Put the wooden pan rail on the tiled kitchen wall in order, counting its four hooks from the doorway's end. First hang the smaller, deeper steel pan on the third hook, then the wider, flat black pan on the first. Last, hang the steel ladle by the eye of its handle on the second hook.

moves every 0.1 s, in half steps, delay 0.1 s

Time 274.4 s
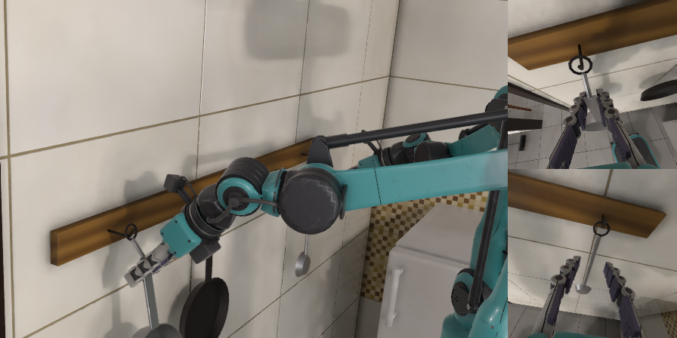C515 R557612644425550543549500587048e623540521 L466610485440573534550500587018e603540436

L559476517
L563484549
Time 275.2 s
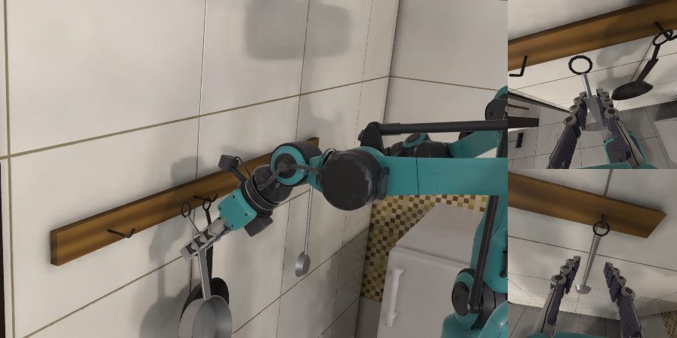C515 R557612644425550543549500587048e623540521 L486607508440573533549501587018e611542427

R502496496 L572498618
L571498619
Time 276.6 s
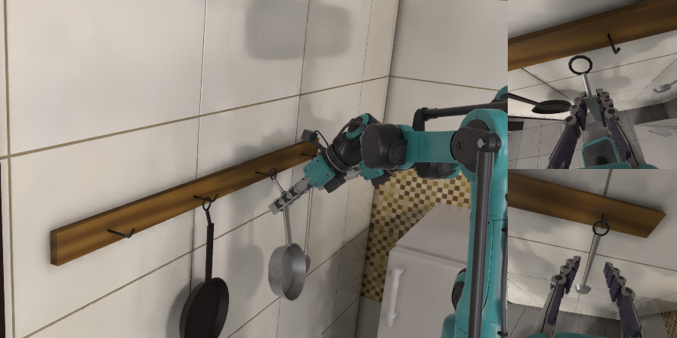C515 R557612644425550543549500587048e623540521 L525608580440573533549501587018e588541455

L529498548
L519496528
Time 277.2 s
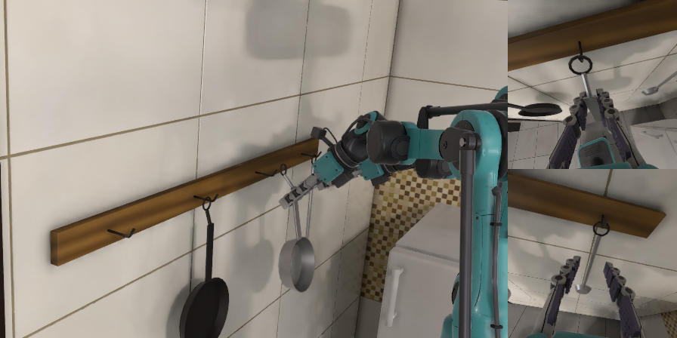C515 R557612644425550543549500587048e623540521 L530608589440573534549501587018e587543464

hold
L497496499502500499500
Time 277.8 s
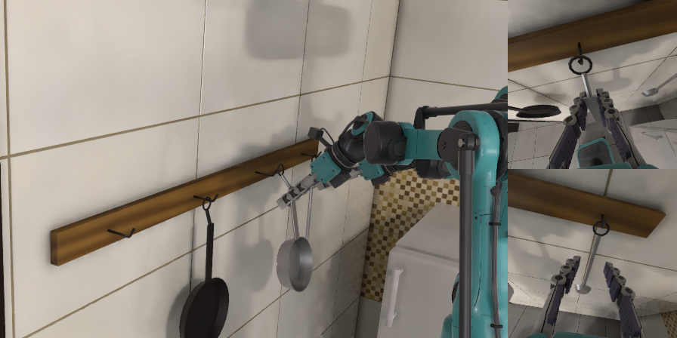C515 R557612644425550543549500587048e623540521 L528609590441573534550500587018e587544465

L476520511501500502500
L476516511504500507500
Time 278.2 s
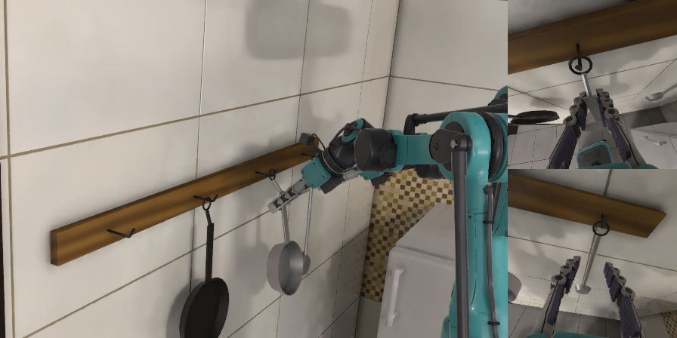C515 R557612644425550543549500587048e623540521 L523613593439571535550500587018e585545468

L476504511511500521500
L479506509510500519500
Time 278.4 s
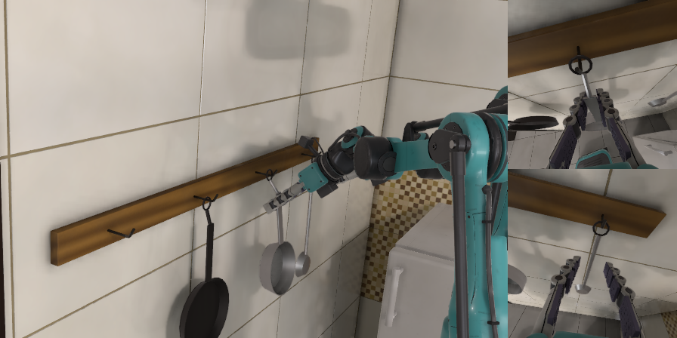C515 R557612644425550543549500587048e623540521 L521614594435566538550499587018e585545469

L484508508508500516500
L491508504507500510500
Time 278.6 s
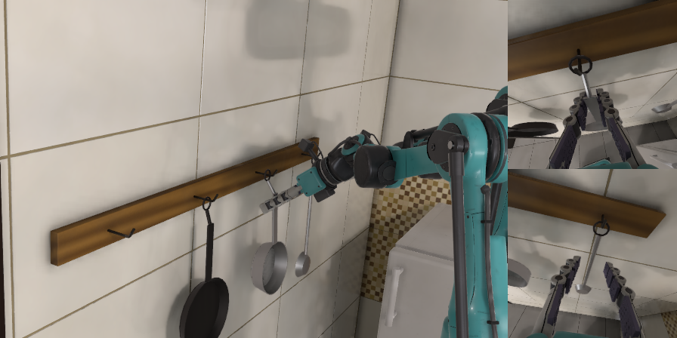C515 R557612644425550543549500587048e623540521 L519615595431561539550500587018e585546470

L494506502504500507500
L498502497
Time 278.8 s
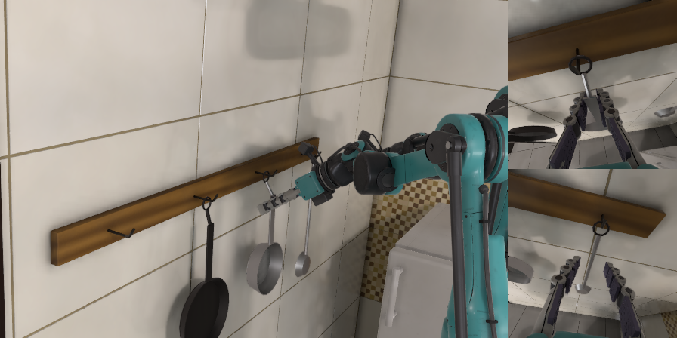C515 R557612644425550543549500587048e623540521 L518616596430558540550500587018e585546471

hold
hold
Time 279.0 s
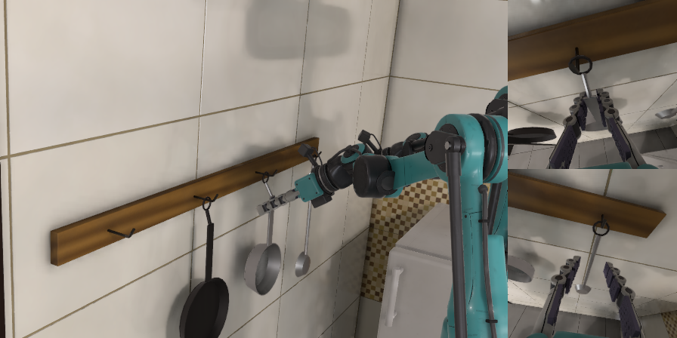C515 R557612644425550543549500587048e623540521 L517616596429557541550500587018e585546472

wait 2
L501498497500500500540
L502498496500500500540
L502498496500500500540
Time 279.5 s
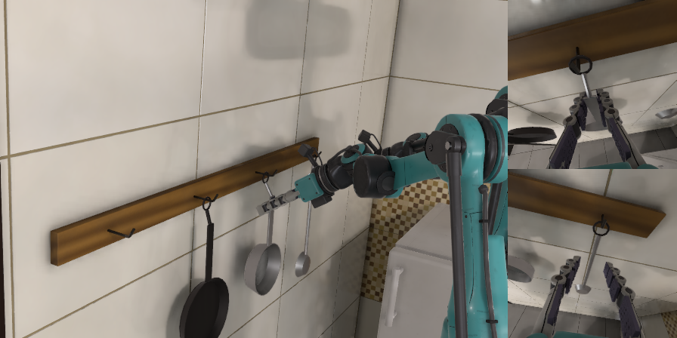C515 R557612644425550543549500587048e623540521 L517616596429557541550500587018e585546472

L502498496500500500540
hold
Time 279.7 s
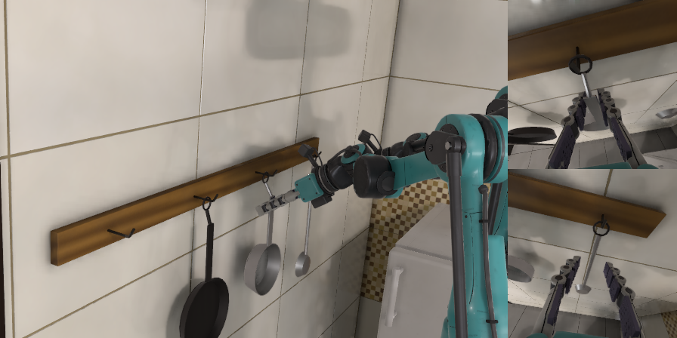C515 R557612644425550543549500587048e623540521 L517616596429557541550500587032e585546472

hold
L504496495
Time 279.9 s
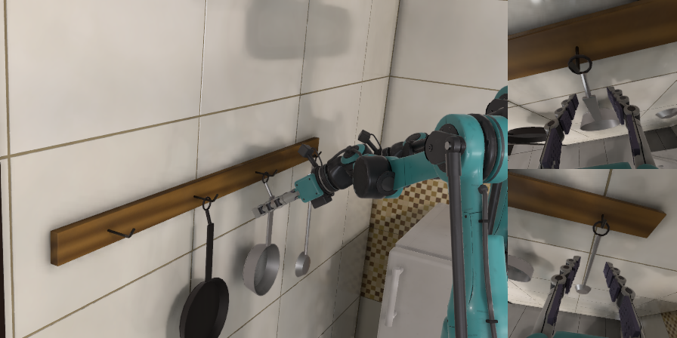C515 R557612644425550543549500587048e623540521 L517616596429557541550500587059e585546472

L509494492
L520492487
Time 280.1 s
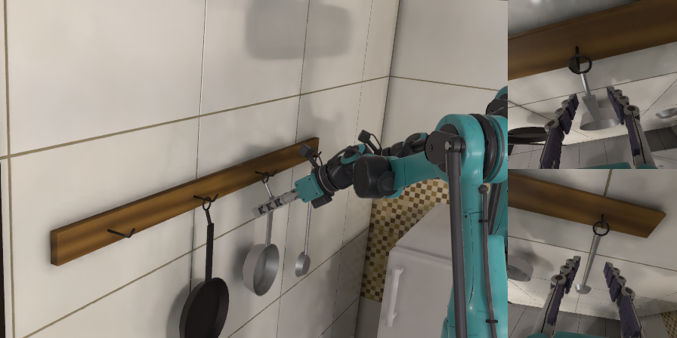C515 R557612644425550543549500587048e623540521 L518616596429557541550500587059e585546472

L533490478501500502500
L547486467
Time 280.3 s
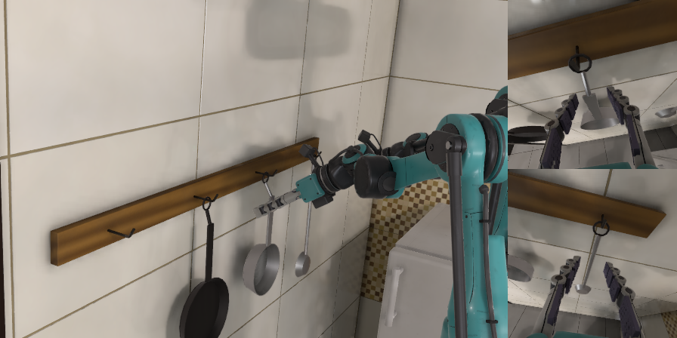C515 R557612644425550543549500587048e623540521 L519616596429557541550500587059e585546471

L556484451502500503500
L543484434502500503500
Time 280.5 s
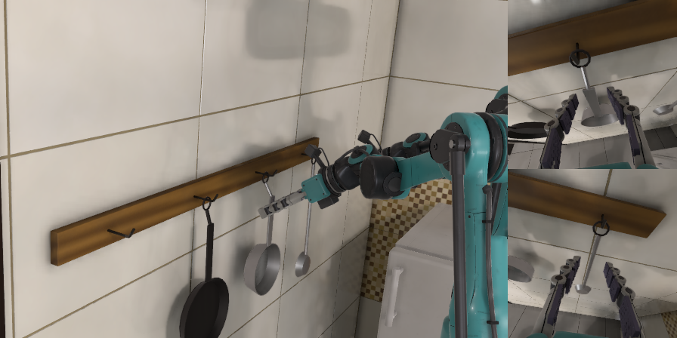C515 R557612644425550543549500587048e623540521 L522615594429557541550500587059e586545469

L508488414502500503500
L470492400502500503500
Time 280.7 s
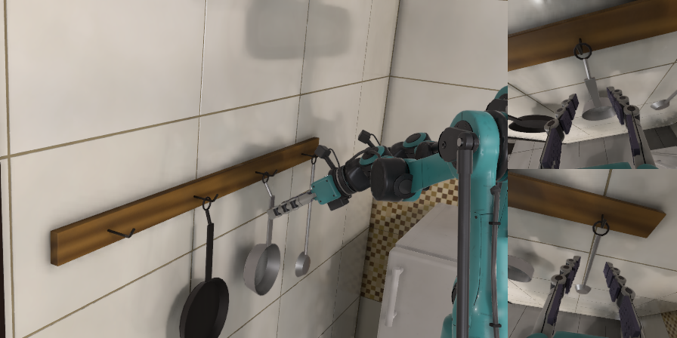C515 R557612644425550543549500587048e623540521 L527614589428556541550500587059e588543464

L445494390502500503500
L435496387502500503500
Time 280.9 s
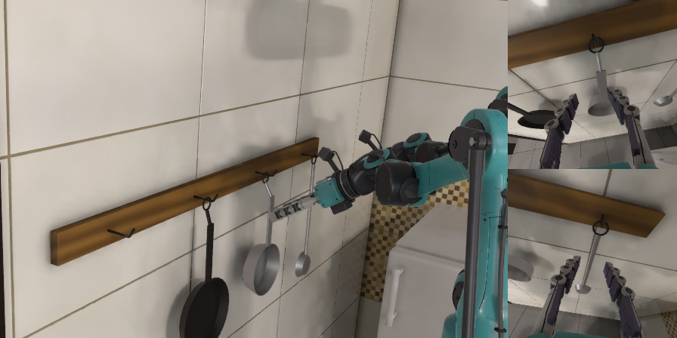C515 R558612644424550543549500587048e623540521 L525614581428555542550500587059e589542457

L434496385502498503500
L436496384502498503500
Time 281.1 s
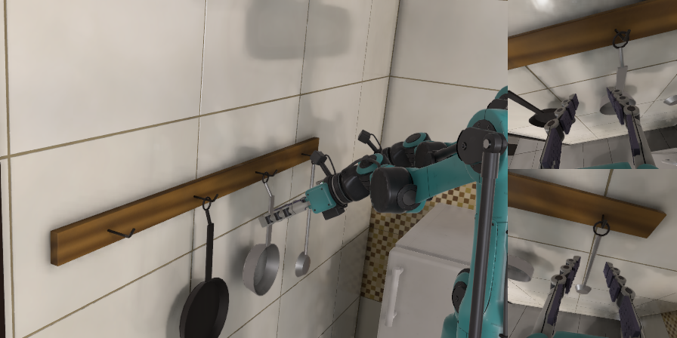C515 R557612644425550543549500587048e623540521 L520614572427554543550499587059e589540450

L436496384502498506500
L437496386
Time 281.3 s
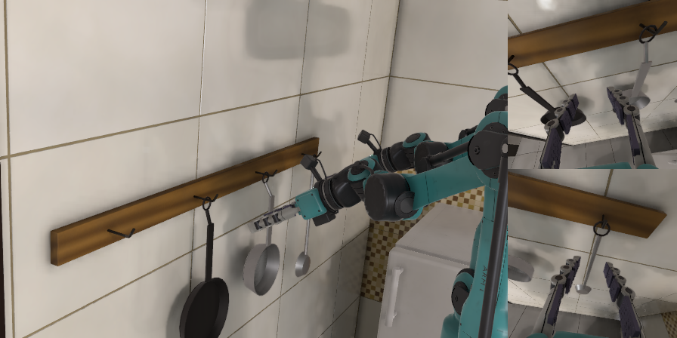C515 R557612644425550543549500587048e623540521 L514614563427553543550499587059e591540443

L440496391502498506500
L445496402
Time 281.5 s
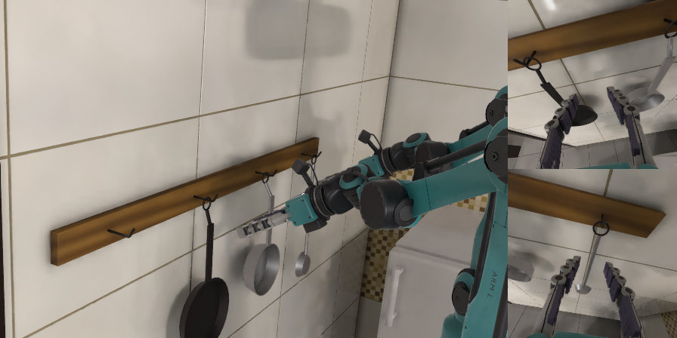C515 R557612644424550543549500587048e623540521 L508613553426552543550499587059e593540437

L456496419
L468498440
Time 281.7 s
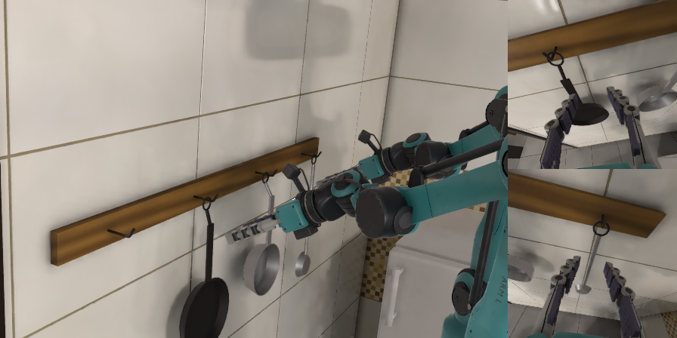C515 R557612644424550543549500587048e623540521 L503613545425551543550500587059e596540432

L481496460501500502500
L489498476
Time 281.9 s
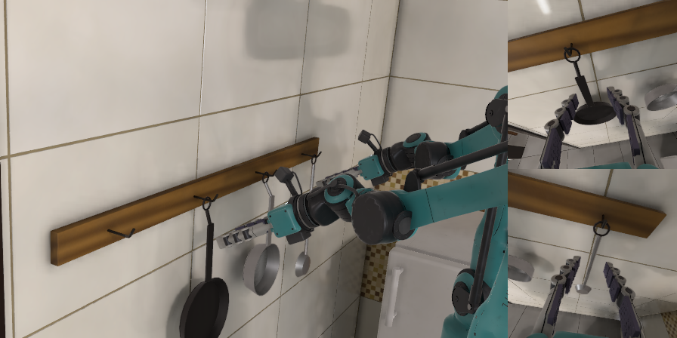C515 R557612644425550543549500587048e623540521 L500613539425551543550500587059e598540429

hold
hold
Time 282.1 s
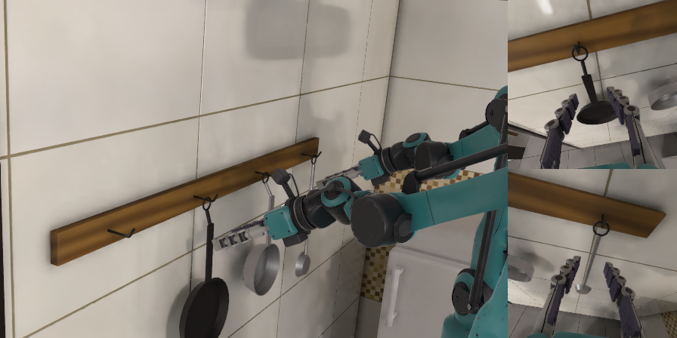C515 R557612644425550543549500587048e623540521 L499613537425550543550499587059e599541428

L501496494
hold
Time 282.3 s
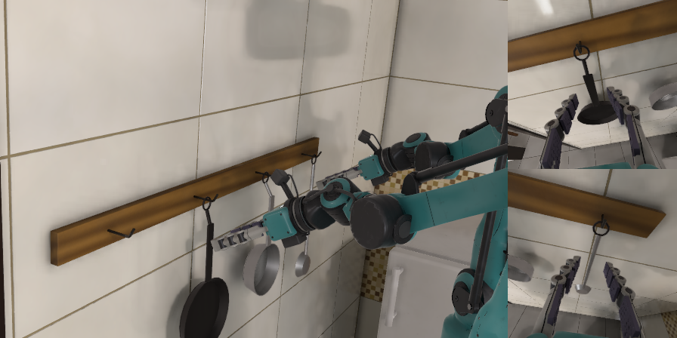C515 R557612644425550543549500587048e623540521 L498614536425550543550500587059e599541428

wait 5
L498498497
L491498501500500500494
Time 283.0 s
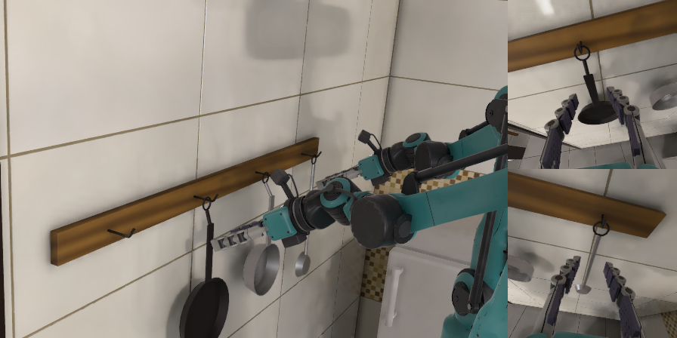C515 R557612644425550543549500587048e623540521 L498613536425550543550500587059e599541428

L479502509
L468504516500498500489
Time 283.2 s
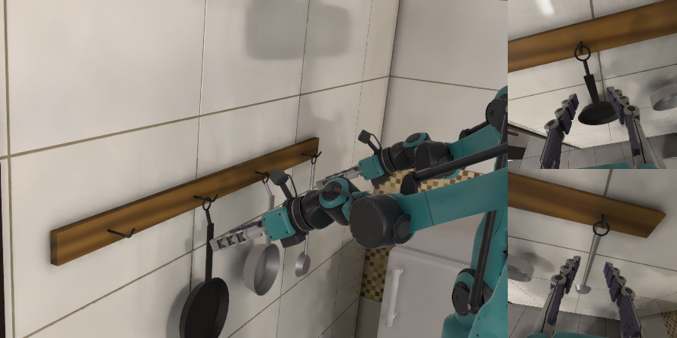C515 R557612644425550543549500587048e623540521 L498614537425550543550500587057e599541429

L459506522
L457506521500500500497
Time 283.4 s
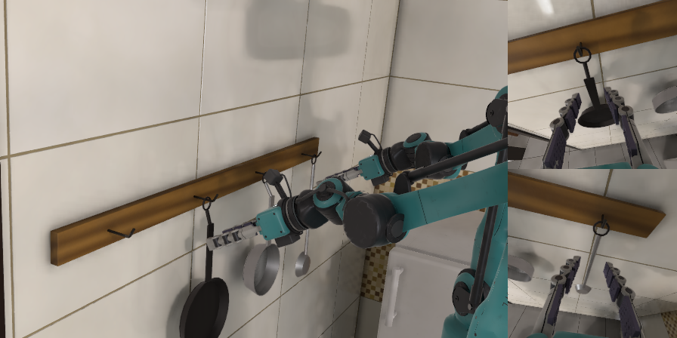C515 R557612644425550543549500587048e623540521 L495614538425550543549500587048e597540431

L462504518
L470502513
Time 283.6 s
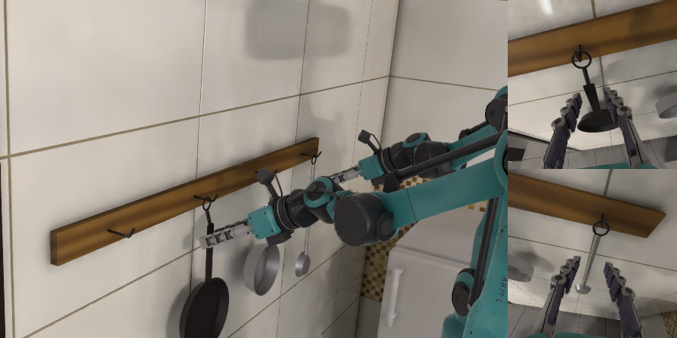C515 R557612644425550543549500587048e623540521 L491615541425550543549500587044e595540435

L479500509
L486500504
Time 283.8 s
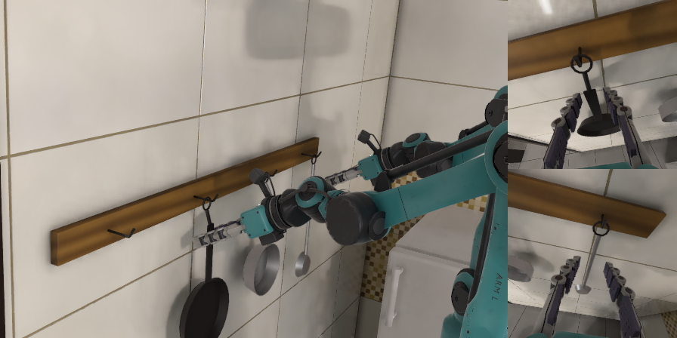C515 R557612644425550543549500587048e623540521 L488616542425550543549500587044e593540438

hold
hold
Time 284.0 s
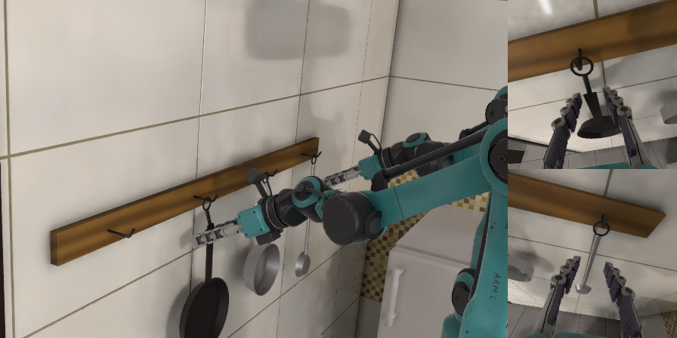C515 R557612644425550543549500587048e623540521 L487616543425550543549500587044e592540440

hold
L502496496501498502460
L502496496501500502460
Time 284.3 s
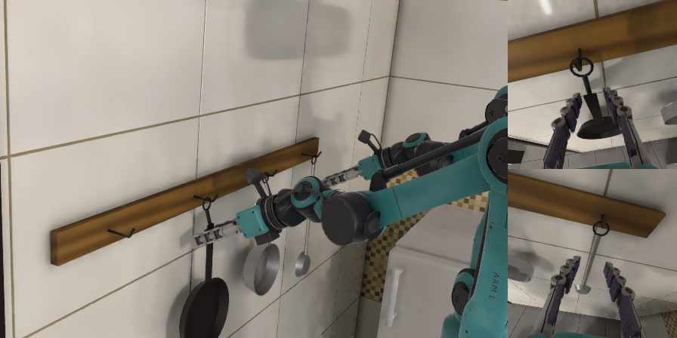C515 R557612644425550543549500587048e623540521 L486616543425550543549500587044e591540440

L502496496500500500460
L501498497500500500460
